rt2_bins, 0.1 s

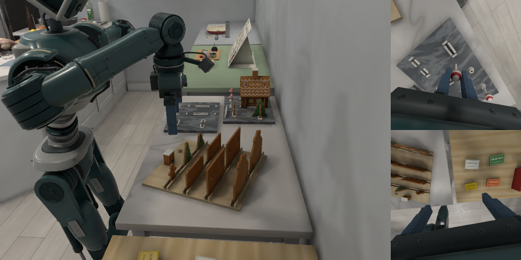R 401 -359 385, 0 0 -100, 0 -100 0, 110. L 371 410 126, 0 0 -100, -55 83 0, 21. Base. Camera 455 -1082 722, 0 89 -46, 100 -2 -4

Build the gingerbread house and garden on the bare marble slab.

0 128 128 128 128 128 128 0 125 144 124 129 128 132 215 128 128 128
